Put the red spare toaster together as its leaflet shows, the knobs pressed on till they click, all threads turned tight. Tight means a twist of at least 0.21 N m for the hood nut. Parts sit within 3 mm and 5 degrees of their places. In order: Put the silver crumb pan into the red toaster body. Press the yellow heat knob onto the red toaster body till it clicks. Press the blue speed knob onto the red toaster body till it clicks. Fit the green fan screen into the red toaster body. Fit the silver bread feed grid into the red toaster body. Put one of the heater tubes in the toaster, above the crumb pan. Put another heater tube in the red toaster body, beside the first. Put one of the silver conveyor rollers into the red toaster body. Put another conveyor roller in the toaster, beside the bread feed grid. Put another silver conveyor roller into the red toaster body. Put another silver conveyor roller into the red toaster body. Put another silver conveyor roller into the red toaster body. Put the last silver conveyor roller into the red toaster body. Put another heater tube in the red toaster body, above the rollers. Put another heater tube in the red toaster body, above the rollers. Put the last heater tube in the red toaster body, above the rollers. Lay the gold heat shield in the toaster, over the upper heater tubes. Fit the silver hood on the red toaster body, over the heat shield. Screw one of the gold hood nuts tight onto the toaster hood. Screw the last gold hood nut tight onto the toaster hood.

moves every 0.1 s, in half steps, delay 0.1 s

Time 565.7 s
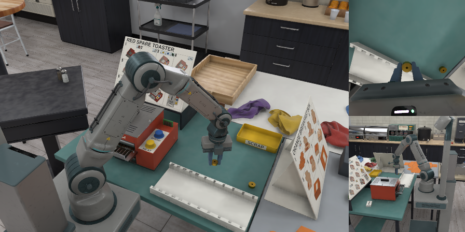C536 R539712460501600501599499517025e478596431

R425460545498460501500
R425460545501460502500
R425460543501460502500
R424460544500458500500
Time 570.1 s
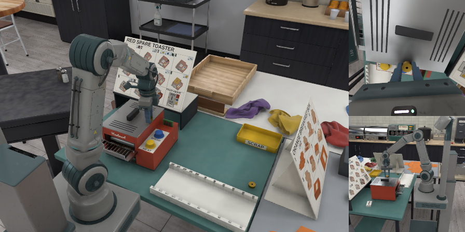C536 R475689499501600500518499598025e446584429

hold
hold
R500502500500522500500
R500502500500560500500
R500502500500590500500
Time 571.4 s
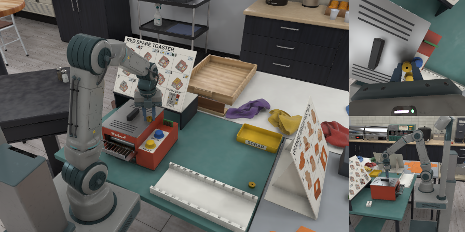C536 R475689499501600500599499488025e444584430

R497502499500604500500
R497502499500602500500
R497502499500602500500
R497502499500604500500
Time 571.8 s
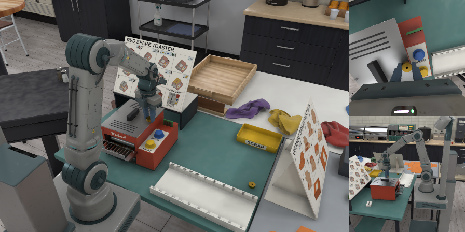C536 R475689499501600500567499425025e443584431

R498502501500604500500
R498502501500604500500
R498502501502602499500
R497502502502602499500
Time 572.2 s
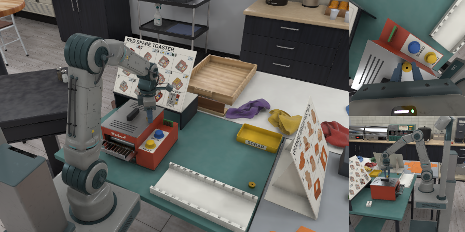C536 R475689499500600500501500400025e442583431

R497502502500604500500
R498502501500604500500
R498502501500604500500
R499502503500602500500
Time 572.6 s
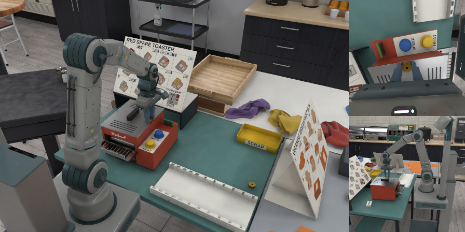C536 R475689499501600500435500424025e441584432

R499502503500602500500
R499502503500604500500
R499502503500592500500
R499502503500556500500
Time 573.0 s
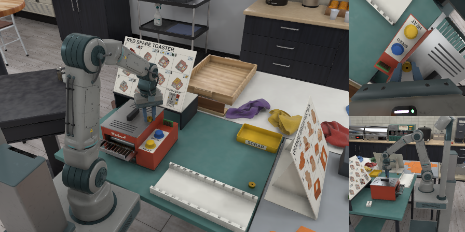C536 R475689498500600500401500485025e440584432

hold
hold
R500500500
hold
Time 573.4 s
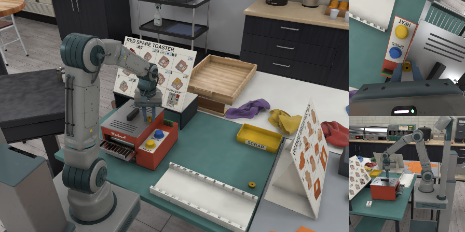C536 R475689498500600500400500501025e440583432

hold
hold
hold
R501502502500454500511
R500502504500410500500
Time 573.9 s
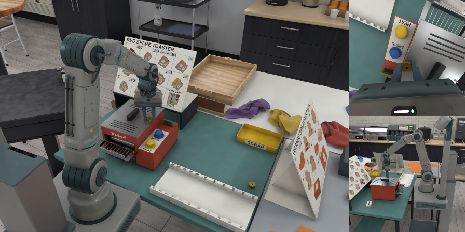C536 R475689498500600500400500491027e440583432

R500502504500386500500
R498502501500384500500
R501500497500382500500
R500500500500382500500
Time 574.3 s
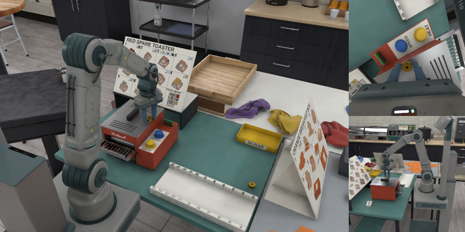C536 R475689499501600500438500422036e441584432

R500500500500382500500
R500500500500384500500
R500500500500384500500
R500500500500384500500
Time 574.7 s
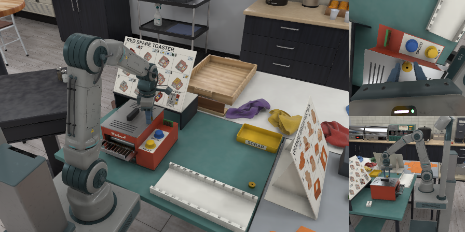C536 R475689499501600500515500401036e442584431

R500500500498382501500
R502500499498382501500
R502500499500382500500
R500500500500384500500
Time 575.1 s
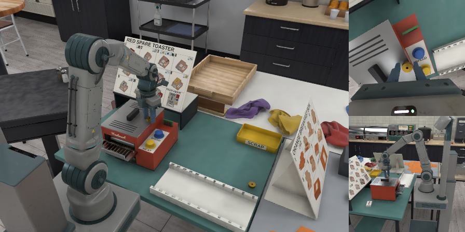C536 R475689499501600500583499444036e443584431

R500498500500384500500
R500500500498384501500
R500500500498382501500
R500500500500382500500
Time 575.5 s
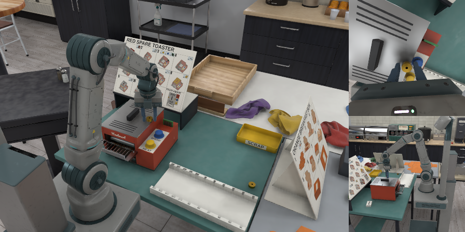C536 R475689499501600500597499523036e444584430

R500500500500382500500
R500500500500384500500
R500500500500384500500
R500500500500384500500
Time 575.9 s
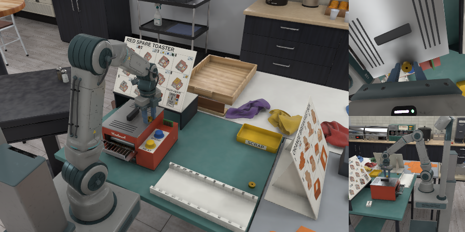C536 R475689499501600500550499587036e446584430

R499500498500382500500
R500500500498382501500
R502500499498384501500
R500500500500384500500
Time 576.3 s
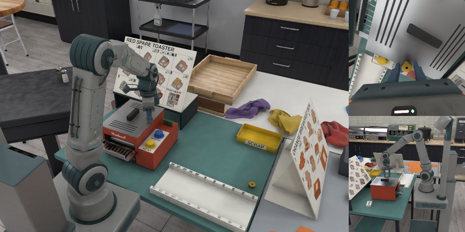C536 R475689499501600500470501595036e447584429

R500500500500384500500e514500492
R500500500500390500500
R501500502500428500500
R497500502500478500464
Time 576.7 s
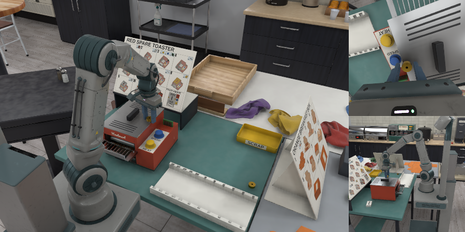C536 R475689499501600500415501553036e449584428

R497500502500542500500
R497500502500588500500
R497500502500612500500
R497500502500618500500
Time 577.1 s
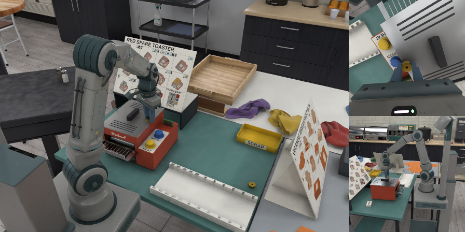C536 R475689499501600500448501586025e448584429

R497500502502620499500
R495500503502620499500
R495500503502620499500
R495500503502620499500
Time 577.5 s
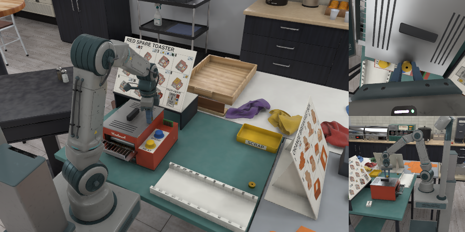C536 R475689499501600500528500596025e446584429

R496500505502618499500
R496500505503618501500
R496500505503620501500
R496500505502620499500
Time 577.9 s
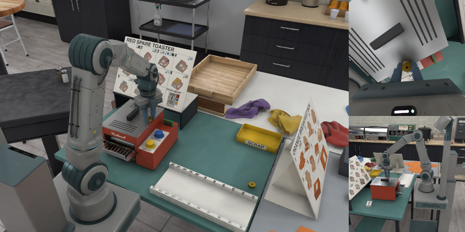C536 R475689499501600500589500545025e445584430

R496500505502620499500
R497500506502618499500
R497500506502618499500
R499500505502620499500
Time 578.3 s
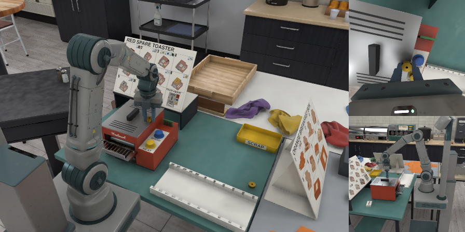C536 R475689499500600499594499465025e444584431

R499500505502620499500
R499500505502620499500
R499500505501618497500
R499500505501618497500
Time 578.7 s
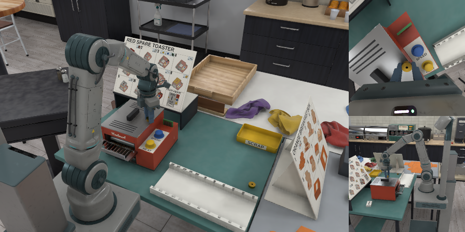C536 R475690499500600500538500407025e443584431

R499500505501620497500
R498500504502620499500
R499500503502620499500
R499500503500618500500
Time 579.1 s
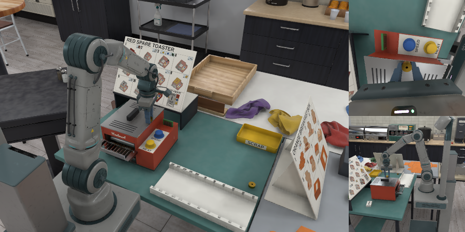C536 R475690499500600500458500409025e441584432

R499500503500618500500
R499500503502618499500
R499500503499620498500
R498500501500612500500
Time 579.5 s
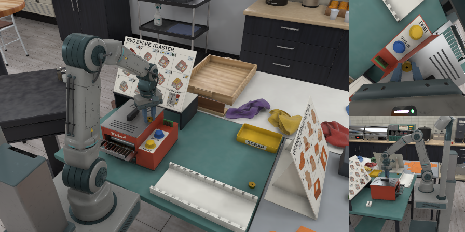C536 R475690499500600500405500470025e440584433

R498500501500572500500
R497500502500530500500
hold
hold
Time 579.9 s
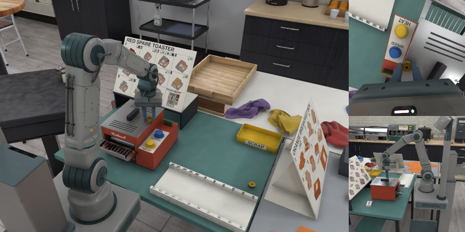C536 R475690499500600500400500502025e440584433

R500500500
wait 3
R498500501500454500511
R497500502500408500500
R498500501500384500500
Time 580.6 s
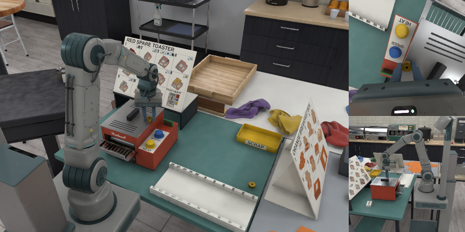C536 R475690499500600500402500482036e440584433

R500500500500384500500
R500500500500384500500
R500500500500382500500
R500500500500382500500
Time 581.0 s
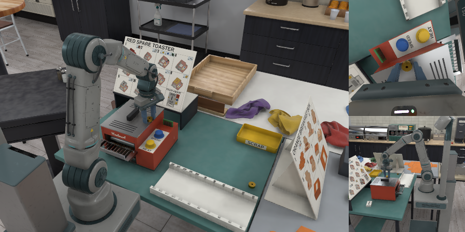C536 R475690499501600500446500416036e441584432

R500500500500382500500
R500500500500384500500
R500498500498384501500
R500498500498384501500
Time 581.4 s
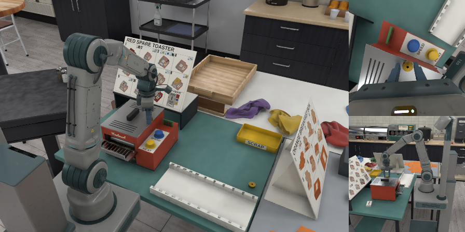C536 R475690499501600500525500403036e442584431

R500500500498382501500
R502500499500382500500
R502500499500384500500
R500500500500384500500
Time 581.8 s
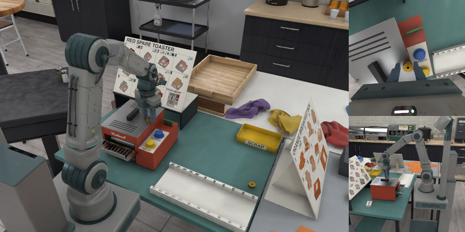C536 R475689499501600500588499453036e443584431

R498500501498382501500
R500500500498382501500
R500500500500384500500
R499500498500384500500
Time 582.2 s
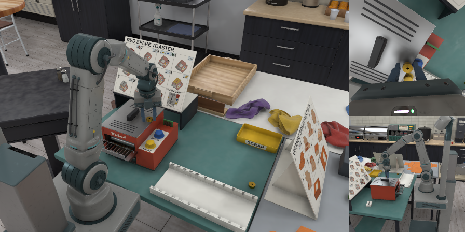C536 R475689499501600500595499533036e444584430

R500498500500384500500
R500500500500382500500
R500500500500382500500
R502500499498382501500
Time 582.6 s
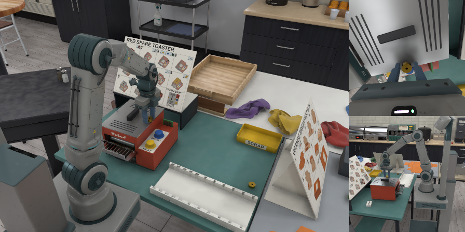C536 R475689499501600500540499592036e446584430

R502500499498384501500
R500500500500384500500
R500498500500384500500
R500498500500382500500
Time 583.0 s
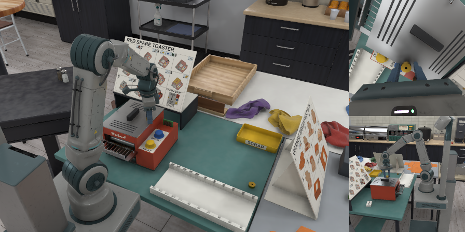C536 R475689499501600500461500592036e447584429

R500500500498390501500e515502494
R500500500500430500500
R502500499500480500464
R500500500500540500500
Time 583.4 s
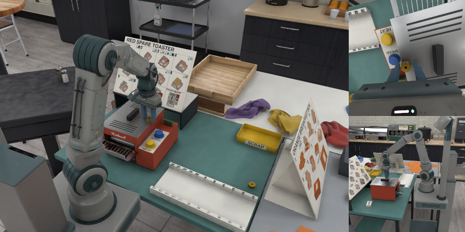C536 R475689499501600500415501552035e449584428

R497500502501588502500
R498500501503614501500
R497500502502618499500
R497500502500618500500
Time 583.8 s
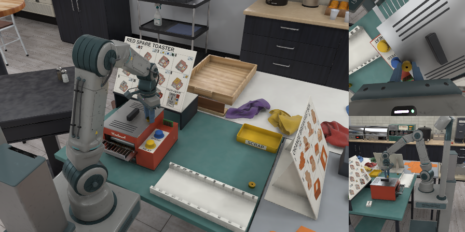C536 R475689499501600500458500591026e447584429

R497500502500618500500
R497500502500620500500
R497500502502620499500
R499500503502620499500
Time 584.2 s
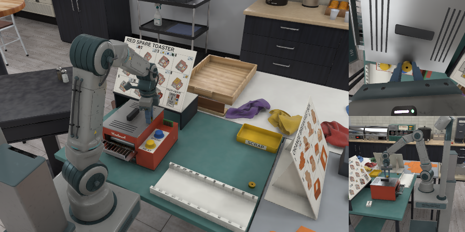C536 R475689499501600500538500592025e446584429

R499500503500618500500
R499500503500618500500
R499500503502618499500
R499500503502620499500
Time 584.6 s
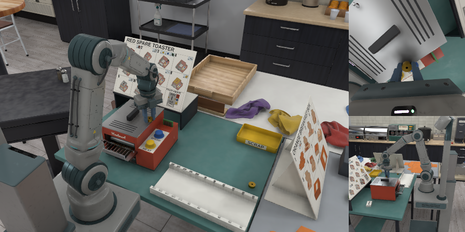C536 R475689499501600499594500535025e445584430

R499500503502620499500
R498500504502618499500
R497500502502618499500
R497502502502618499500
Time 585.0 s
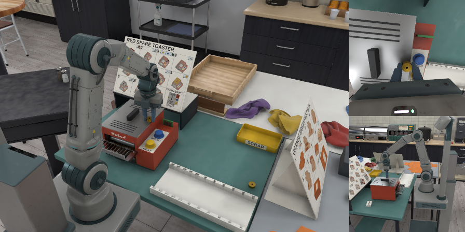C536 R475689499500600500584500446025e443584431

R497502502502618499500
R498502504500618500500
R498502504500618500500
R498502504500618500500
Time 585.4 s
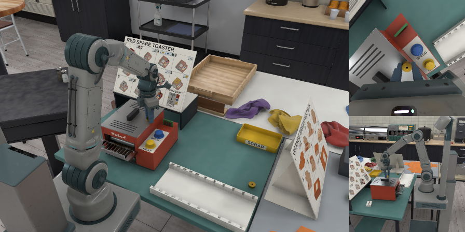C536 R475689499500600500528500404025e442584431

R498502504500618500500
R498502504499618498500
R498502504499618498500
R498502504500618500500
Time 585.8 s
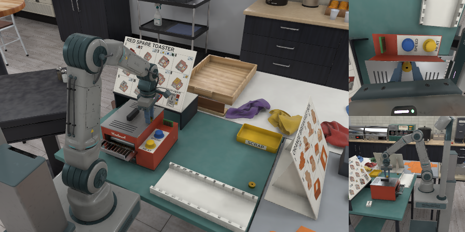C536 R475689499501600500449500414025e441584432

R498502504502618499500
R498502504502618499500
R498502504500612500500
R498502504500574500500
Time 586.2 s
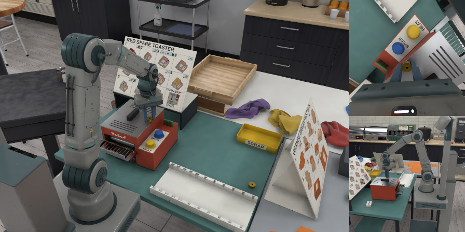C536 R475689499500600500402500479025e440584433

hold
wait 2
R500500500
hold
hold
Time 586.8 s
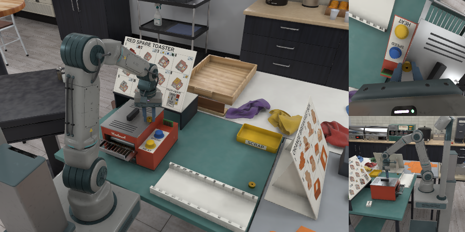C536 R475689499500600500400500501025e439584433

hold
R499500503500456500511
R498502504500410500500
R498502504500384500500
R500500500500382500500
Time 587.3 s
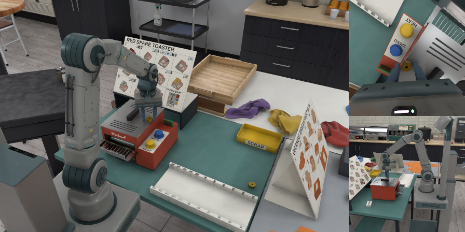C536 R475690499501600500407500463036e440584433

R502498499500384500500
R500500500500384500500
R500500500500382500500
R500500500501382502500
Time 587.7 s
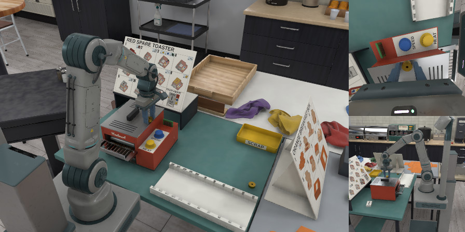C536 R475690499501600500464500407036e441584432

R500500500501384502500
R500500500500384500500
R500500500499382498500
R500500500500382500500
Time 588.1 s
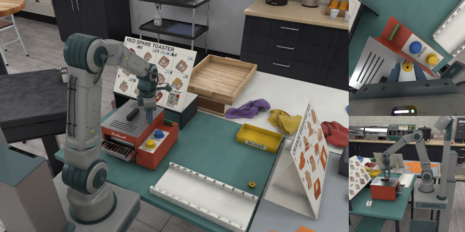C536 R475690499501600501544500410036e442584431

R500500500498384501500
R502500499498384501500
R500500500500382500500
R500500500500382500500
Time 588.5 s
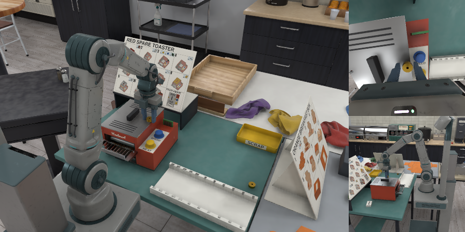C536 R475690499500600500596500471036e444584431

R500500500500384500500
R500500500500384500500
R502500499500384500500
R500500500500382500500
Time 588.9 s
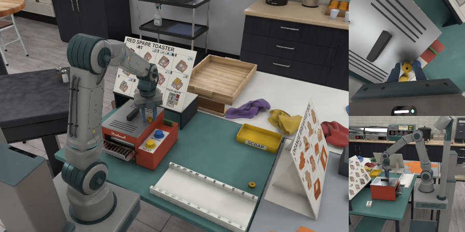C536 R475690499500600500586499551036e445584430

R500500500500382500500
R500500500500382500500
R500500500500384500500
R500500500500384500500
